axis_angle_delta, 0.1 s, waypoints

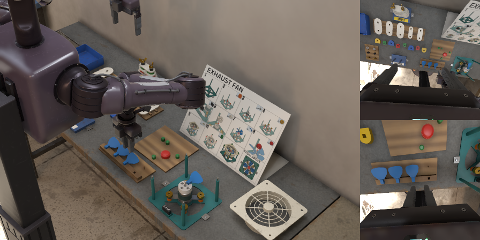R 308 -77 125, -3 0 -100, -8 -100 0, 21. L 510 116 467, 0 0 -100, 0 -100 0, 110. Base. Camera -576 -1173 1452, 55 52 -65, 68 -73 -1

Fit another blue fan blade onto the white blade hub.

right position: -0.4 1.7 -2.1; rotation: 0.07 -0.95 -0.31 1.7
left position: 0.0 0.0 0.0
base: 0.0 0.0 0.0
